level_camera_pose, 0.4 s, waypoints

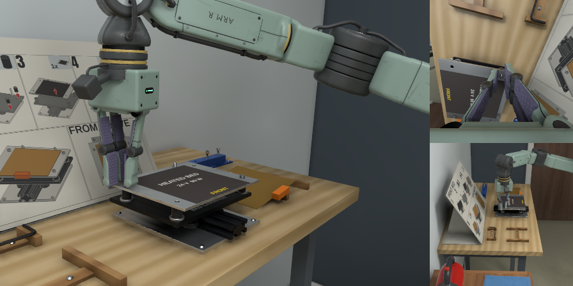R -122 175 580, 0 100 0, -90 0 44, 13. Base. Camera 259, 1 21 98, 100 -5 0
R469544395500600500410500544013 B500500500

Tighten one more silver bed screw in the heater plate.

R471544395500600500413500451013
